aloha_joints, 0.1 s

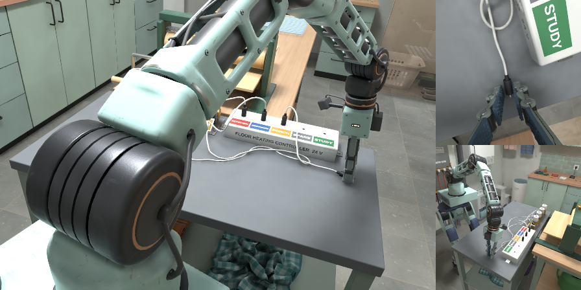R joints -3 60 -23 69 15 52 65, 651 -149 23, 2 -15 -99, 99 12 0, 19. Torso joints 361. Base. Camera -147 -200 538, 74 39 -55, 51 -85 8
[-0.047, 1.045, -0.405, 1.200, 0.265, 0.904, 1.128, 0.14, 0.361, 0.000, 0.000, 0.000]

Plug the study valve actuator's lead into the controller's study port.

[-0.047, 1.047, -0.406, 1.197, 0.264, 0.907, 1.129, 0.20, 0.361, 0.000, 0.000, 0.000]
